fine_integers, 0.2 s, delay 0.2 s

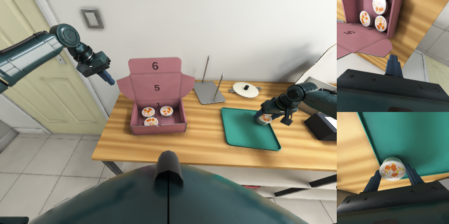R 509 -475 40, 24 -4 -97, 9 100 -2, 66. L 584 252 196, 17 -33 -93, -7 94 -35, 0. Base. Head 0 49. Camera 108 0 535, 66 0 -75, 0 -100 0
50868,-47452,3990,1273,28924,-439,6601,58411,25184,19585,-1497,29395,-5160,0,0,0,0,-1,8499

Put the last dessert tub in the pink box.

50786,-42973,10335,950,28917,-393,6339,58384,25208,19606,-1497,29391,-5164,0,0,-9,0,3,8498
